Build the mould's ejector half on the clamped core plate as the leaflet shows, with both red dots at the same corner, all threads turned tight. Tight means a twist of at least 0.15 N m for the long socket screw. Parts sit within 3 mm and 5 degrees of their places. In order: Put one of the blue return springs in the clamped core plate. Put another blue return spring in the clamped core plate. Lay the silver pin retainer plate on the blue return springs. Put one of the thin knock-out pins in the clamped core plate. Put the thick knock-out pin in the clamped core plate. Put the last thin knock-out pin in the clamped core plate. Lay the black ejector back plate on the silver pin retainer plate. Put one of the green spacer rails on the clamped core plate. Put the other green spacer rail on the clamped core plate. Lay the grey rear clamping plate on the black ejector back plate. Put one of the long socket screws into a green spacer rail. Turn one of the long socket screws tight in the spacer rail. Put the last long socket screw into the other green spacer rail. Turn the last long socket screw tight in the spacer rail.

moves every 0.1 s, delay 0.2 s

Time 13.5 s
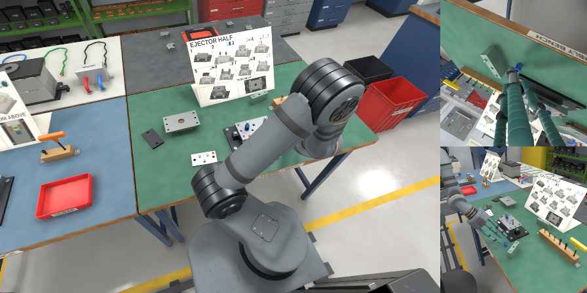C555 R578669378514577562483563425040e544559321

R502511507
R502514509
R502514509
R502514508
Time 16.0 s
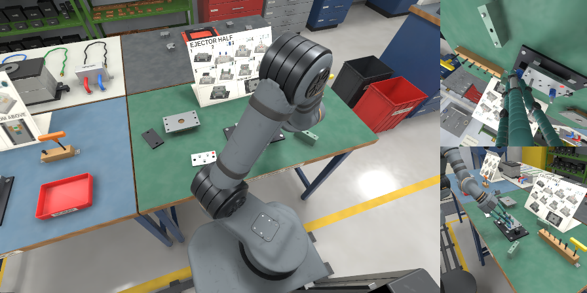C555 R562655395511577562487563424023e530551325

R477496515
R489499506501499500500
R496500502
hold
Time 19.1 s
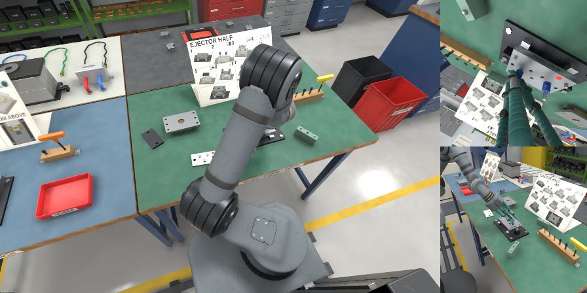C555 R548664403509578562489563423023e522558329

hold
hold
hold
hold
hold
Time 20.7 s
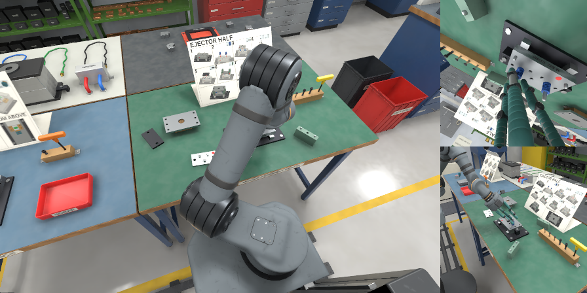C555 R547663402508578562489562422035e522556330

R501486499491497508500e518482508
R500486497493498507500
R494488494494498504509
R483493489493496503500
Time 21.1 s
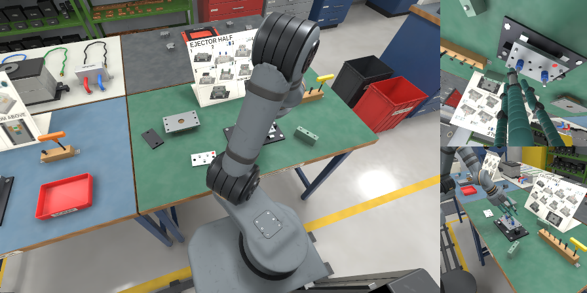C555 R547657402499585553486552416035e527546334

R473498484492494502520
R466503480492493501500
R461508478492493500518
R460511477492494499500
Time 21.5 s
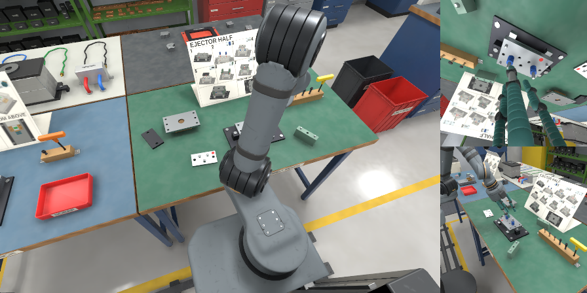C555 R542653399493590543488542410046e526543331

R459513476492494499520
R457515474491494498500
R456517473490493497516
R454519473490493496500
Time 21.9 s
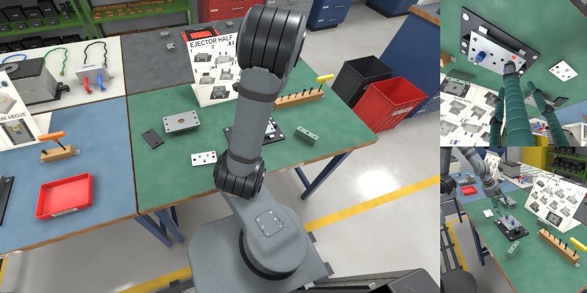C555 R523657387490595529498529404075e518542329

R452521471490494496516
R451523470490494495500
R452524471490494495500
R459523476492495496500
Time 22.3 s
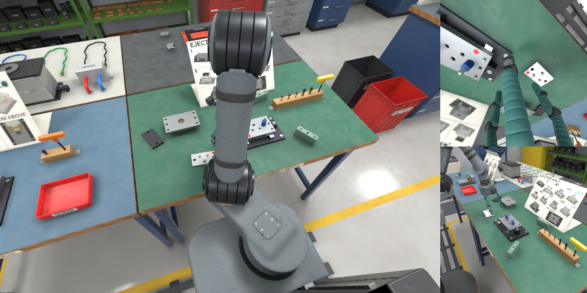C555 R506664377492598516508516402094e506544331

R468520481494496497500
R481513488
R491506494499499500500
hold
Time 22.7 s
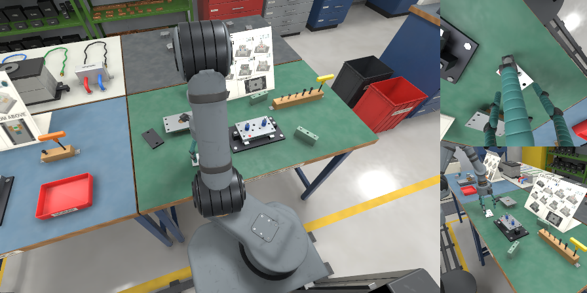C555 R486675364500600501518501402099e491550335

R499501500
hold
R500500500
hold
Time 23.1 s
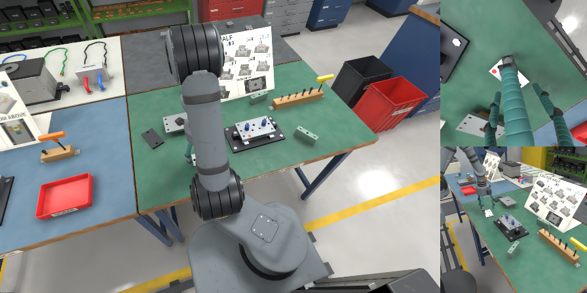C555 R483677363500600500519500402099e489551336

hold
R502505499
R503510498
R503512499
R502512499
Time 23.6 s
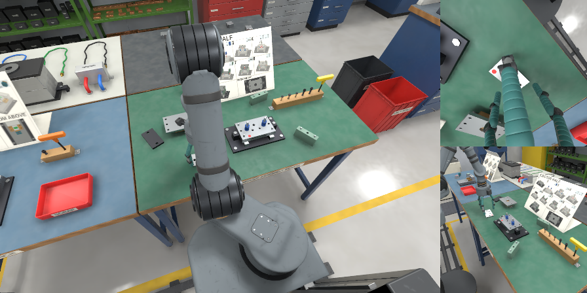C555 R483677363500600500519500402099e489551337

R501510499
R500507500
hold
hold
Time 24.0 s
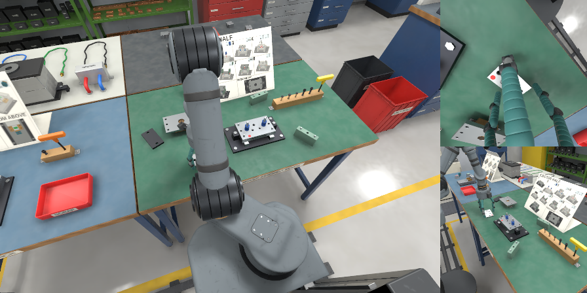C555 R484683362500600500519500402099e489554341

R500500500500500500474
hold
hold
hold
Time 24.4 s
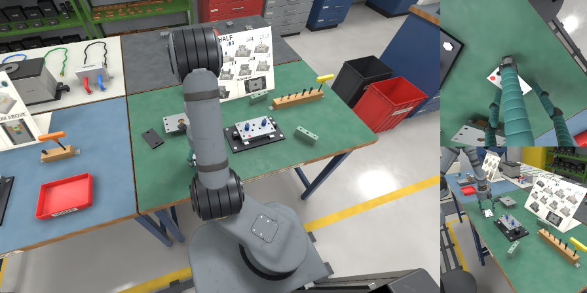C555 R484684362500600500519500402096e489555341

hold
hold
hold
hold
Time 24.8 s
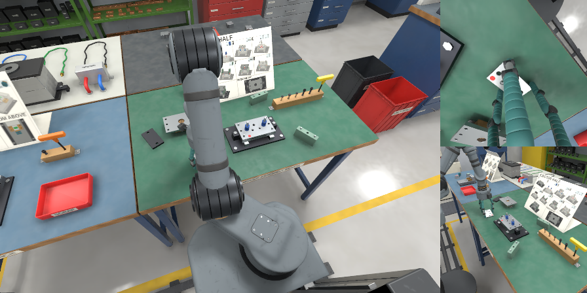C555 R484684362500600500519500402082e489555341

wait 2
R500494500
R501488500500499500500
R502483502500493500500
R505480503500486500500
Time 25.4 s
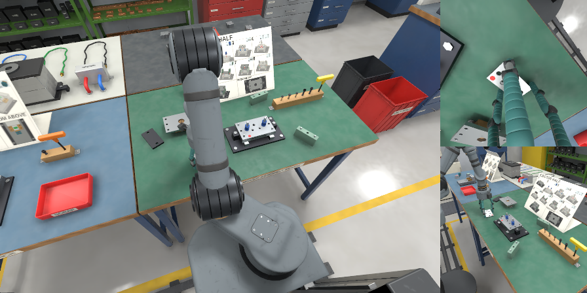C555 R484684362500600500519500402082e489554341

R510478507500476500500
R514478511500467500500
R517479514500463500500
R519481514500462500500
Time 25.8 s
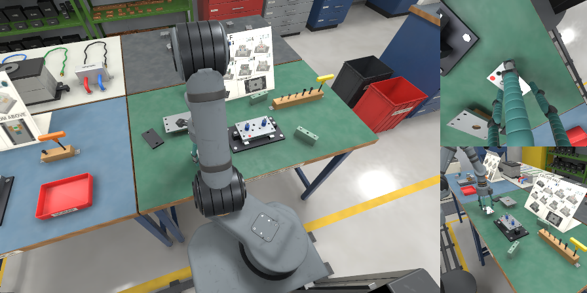C555 R487675364500600500540500408081e493549336

R520483514501461500500
R520484515501461500500
R521485516500462499500
R522487516500462499500
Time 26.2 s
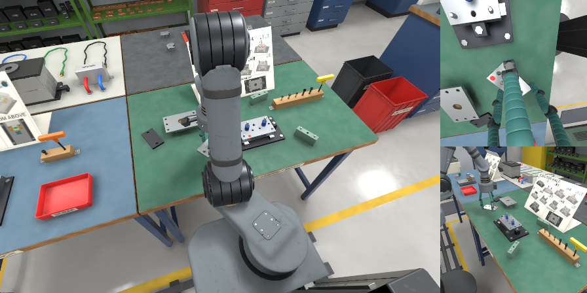C555 R494667370500600500584500446081e500546334

R522488517500461500500
R522488516500461500500
R522489516500462500500
R522490517501462500500
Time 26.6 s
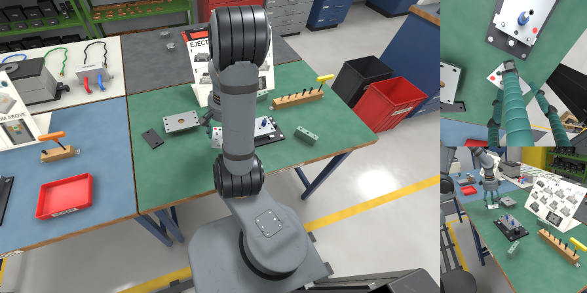C555 R504661377500600500600500502081e508544336

R523491517501461500500
R524491517500461500500
R523492517500462500500
R523494517500462500500
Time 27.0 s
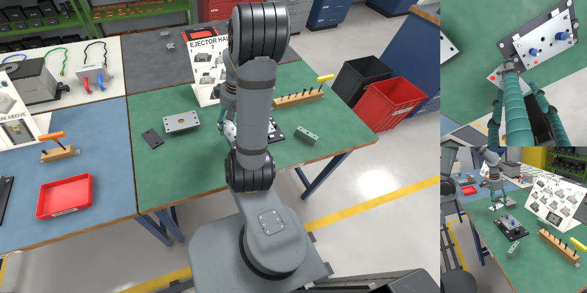C555 R514657384500600500582500558081e517544339

R523495517500461500500
R524496517501461500500
R524498518501461500500
R523499517501463499500
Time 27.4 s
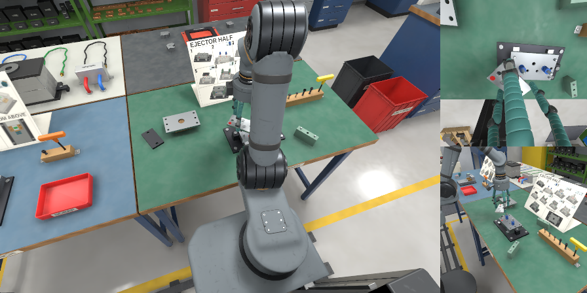C555 R524654392500600499535501594081e525546344

R520502515500468499500
R516504511500475500500
R511503508501486500500
R506502504
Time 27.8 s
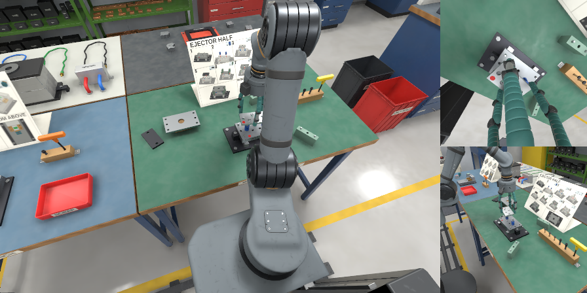C555 R534654399500600500481501598081e533548350

R502501501
hold
hold
hold
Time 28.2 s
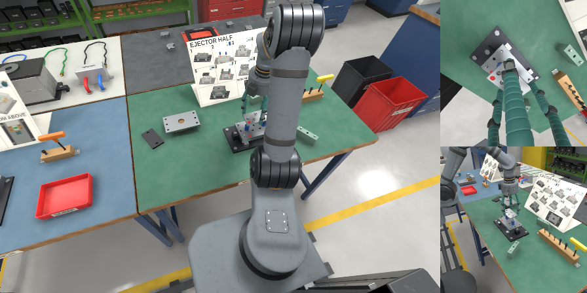C555 R537656401500600501469499595081e535549352

hold
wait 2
R500499500499500500500
hold
R500500500
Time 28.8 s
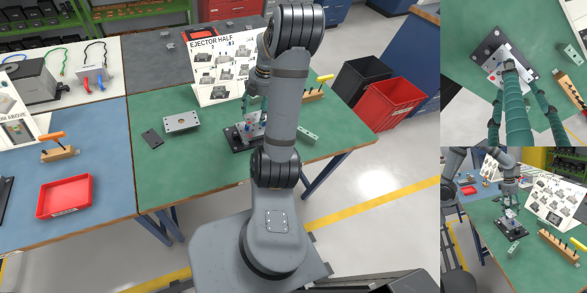C555 R537656401500600500469500595081e535549352

R501502498
R501504497
R501506498
R501507500
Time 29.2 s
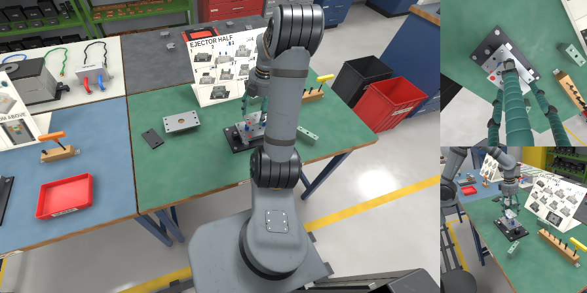C555 R537657401500600500469500595081e535550352

R500509500
R500510499500500499500
R500510499
R500507499
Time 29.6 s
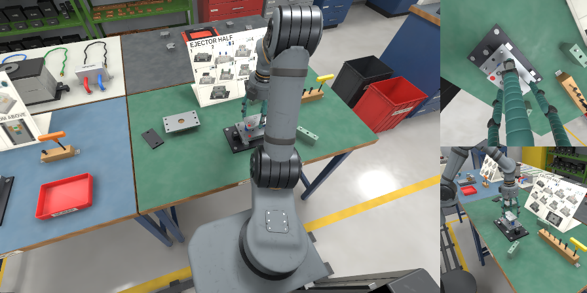C555 R538661401500600500469500595081e535551354

hold
hold
R500502499500500500510
hold
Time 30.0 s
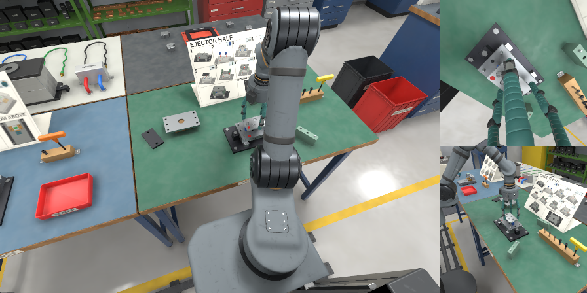C555 R537664401500600500469500595081e535552356

hold
hold
R500499500
R500495500
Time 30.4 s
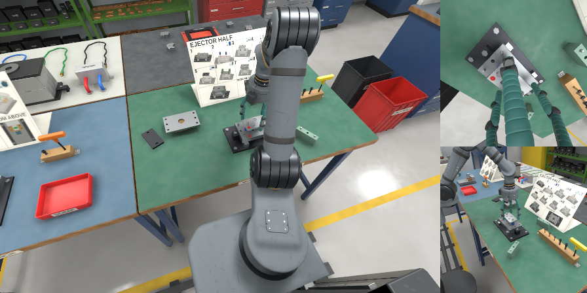C555 R538664401500600500469500595092e535552356

R500491500
R500486500
R500483500
R500487500
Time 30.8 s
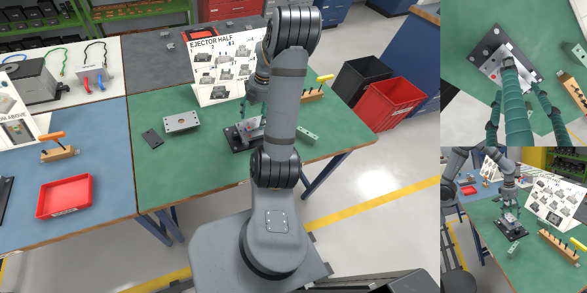C555 R537662401500600500469500595092e535551355

R500494501
R500498501
hold
hold
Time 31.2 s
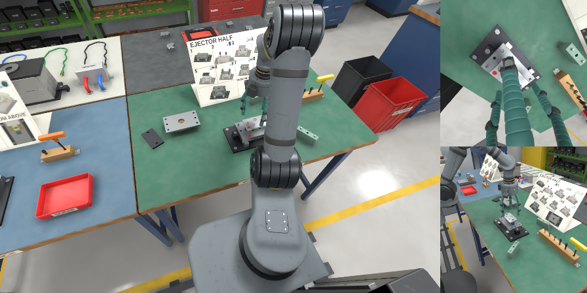C555 R537657401500600500469500595092e535550352

hold
B500493500
B500481500
B500466500
B500454500
B500446500
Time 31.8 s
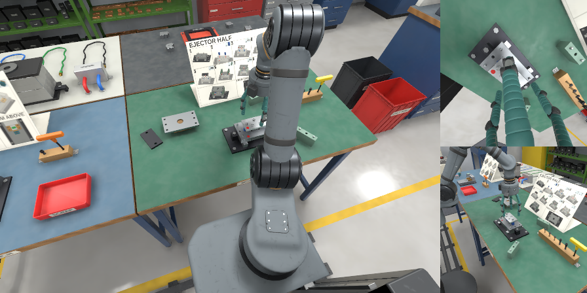C555 R538656401501600500469500595092e537550353

R501500500 B500442500
B500442500
B500447500
B500455500
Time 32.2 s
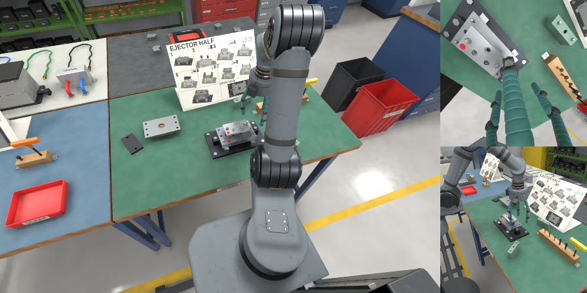C555 R538657401500600500469500595092e535550352

B500466500
B500480500
hold
hold
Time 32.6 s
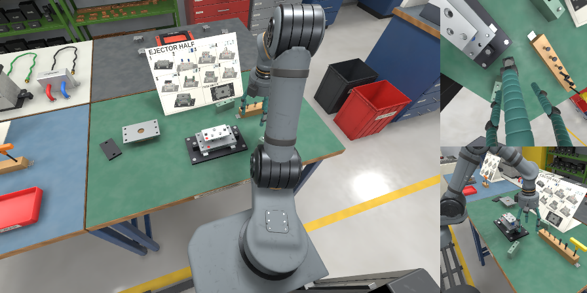C555 R537657401500600500469500595092e536550352

hold
hold
hold
hold
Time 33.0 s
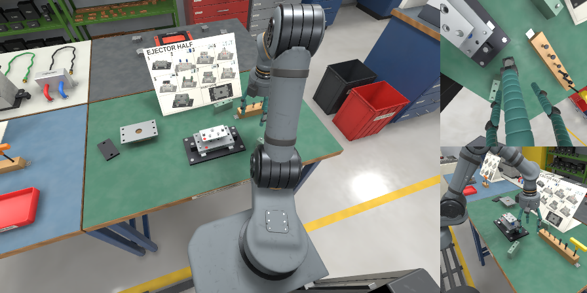C555 R538656401500600500469500595092e536550352

hold
R499498501500502500500
R499496504500505500489
R499496508500510500500
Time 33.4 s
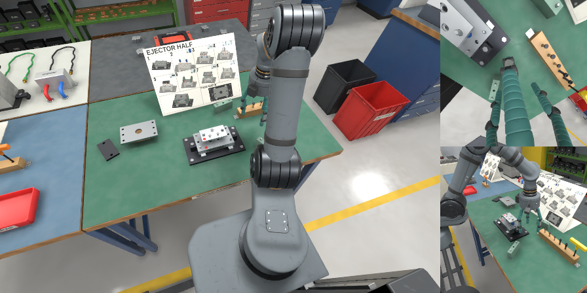C555 R538657401500600500469500595092e535550352

R498498512500513500479
R497500514500514500500
R496501514500514500480
R496502515501514500500
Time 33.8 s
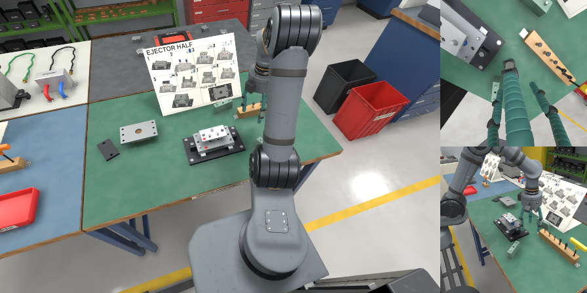C555 R537655404500600500482500598079e535551354

R496502515501514500484
R497503516501514500500
R497504517500515500482
R496505517500515501500
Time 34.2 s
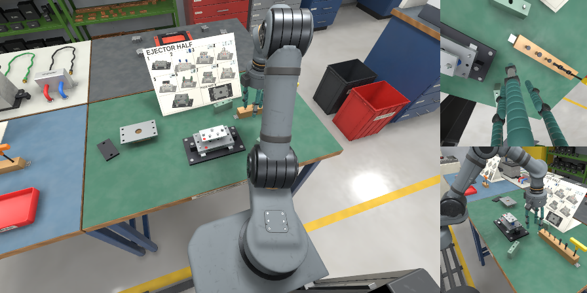C555 R535656410500600500501500600058e533554359

R495505518501515501485
R495506520501517500500
R495508521501518500491
R495510521501517500500
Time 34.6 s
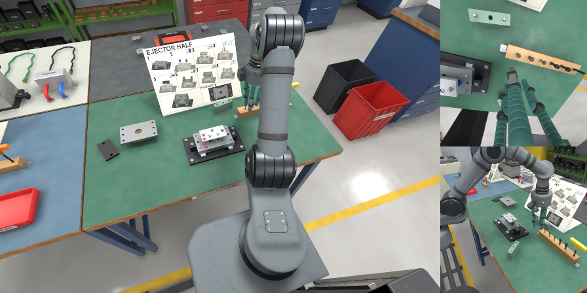C555 R534658418500600500527501596035e532559365

R496510519501515500500
R497507512501509500500
R499504506501503500500
hold
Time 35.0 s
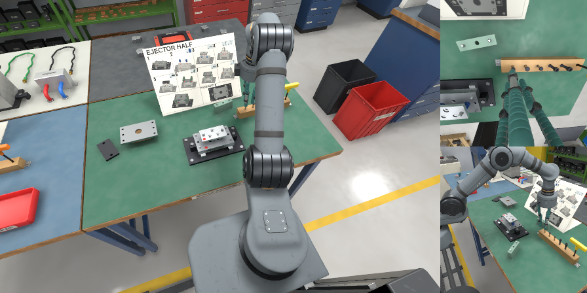C555 R532661426500600500549500587026e530567372

R500500501
hold
hold
hold
R498506502
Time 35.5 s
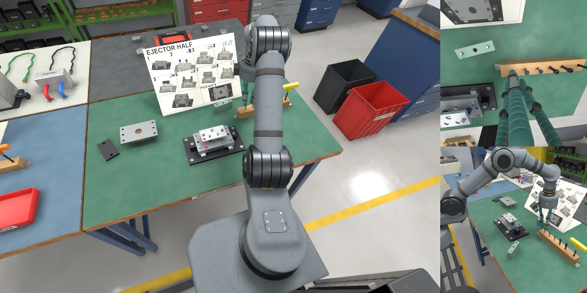C555 R531663429500600500553500585026e530569373

R497511505
R497514504
R499513502
R500510500
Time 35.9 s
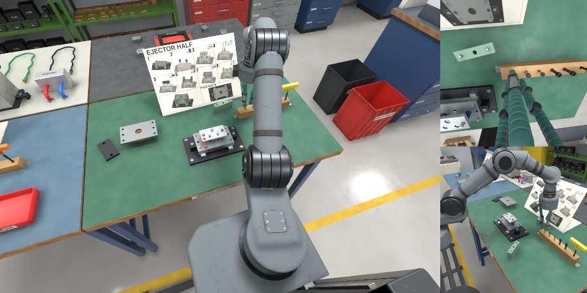C555 R530665430500600500553500585026e530570374

R501507500
hold
hold
hold
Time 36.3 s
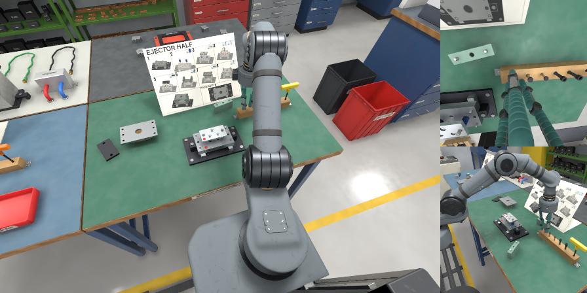C555 R530670430500600500553500585026e529572376

R500500500500500500481
hold
hold
hold
hold
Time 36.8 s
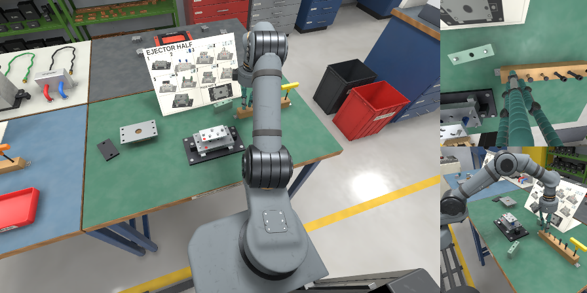C555 R530670430500600500553500585018e530573376

hold
R500500500500500500495
hold
hold
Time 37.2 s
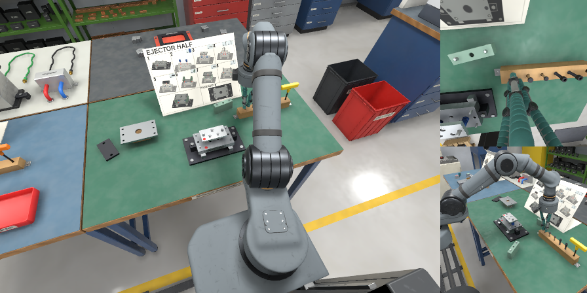C555 R530670430500600500553500585011e530573376

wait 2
R500496500
R500491500
R500483500
R500476500
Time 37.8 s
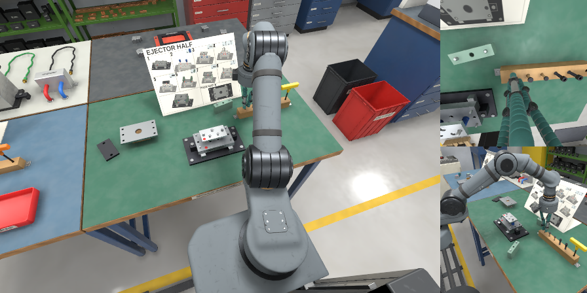C555 R530670430500600500553500585010e530572375

R499473499
R497472496
R491469486
R483467475
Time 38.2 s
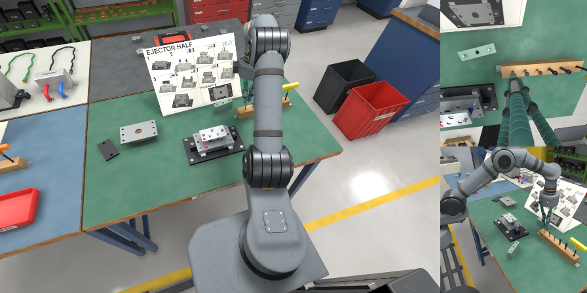C555 R530660430500600501553499585010e530569373

R476467465
R471469459
R470473456498500500500
R469477455
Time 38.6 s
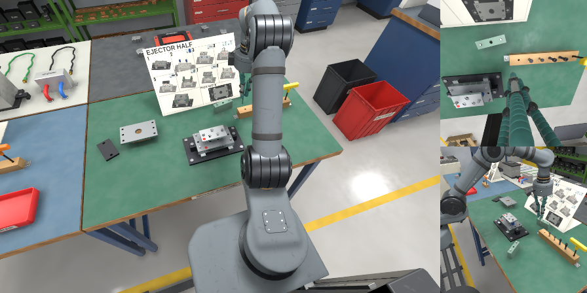C555 R524646420500600502553498585010e526557362

R468484453
R467492453
R471503458
R476514466
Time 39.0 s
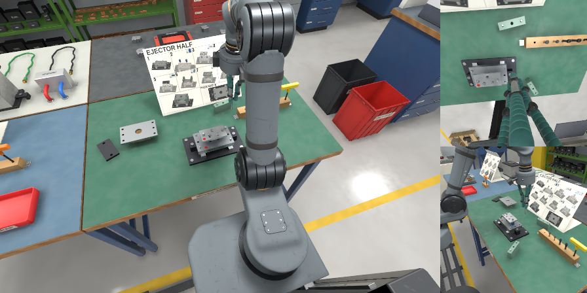C555 R512636404500600502553499585010e519546344

R484524478
R491529487
R496522494
R499511498
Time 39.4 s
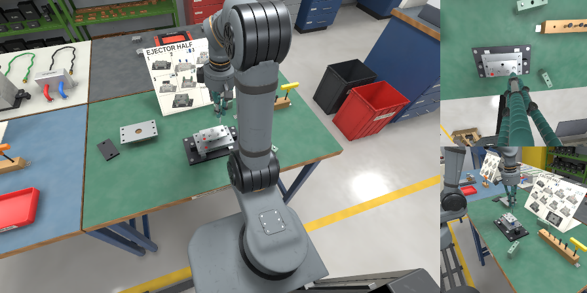C555 R500639387500600501553499585010e514542334

hold
R500501500
hold
hold
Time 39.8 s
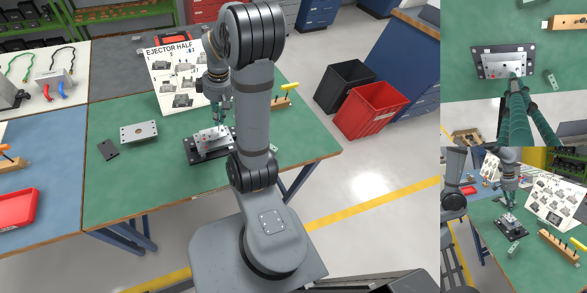C555 R499647385500600500553500585010e513543336

hold
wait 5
R499500496501500500500
R498500493
R498501493501500500500
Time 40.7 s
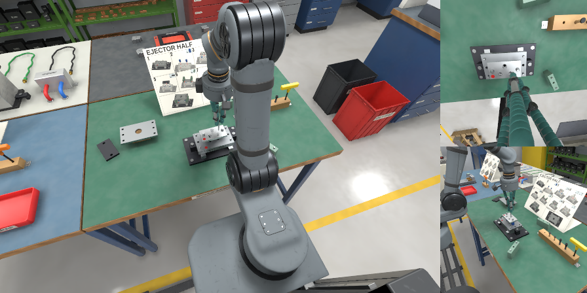C555 R499647384500600500553500585010e513543336

R498502494501500500500
R499503497
R500503499
R500502500
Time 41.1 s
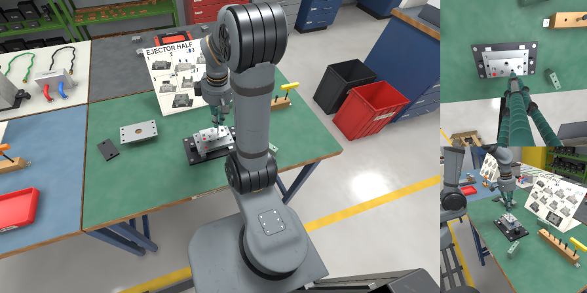C555 R498648382500600502553498585010e512542333

R500502501
R500504500
R500507500
R500513500
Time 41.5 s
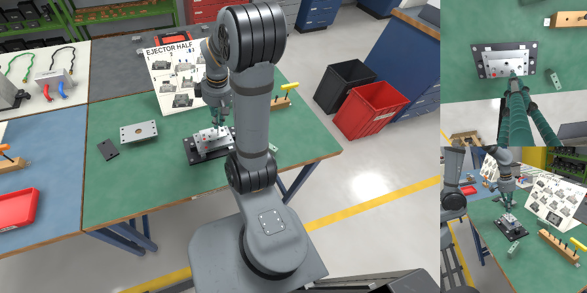C555 R498649382500600502553498585010e512542333

R500518500
R500519500
R500517500
R500514500
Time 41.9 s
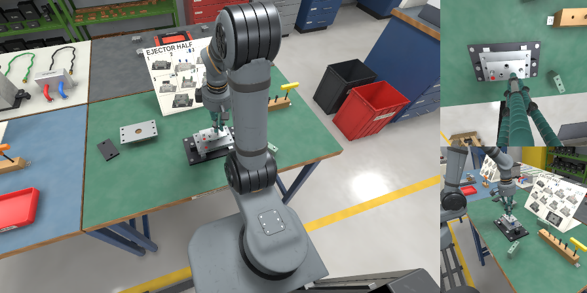C555 R498656382500600502553498585010e511543336

R500511500
R500506500
hold
hold
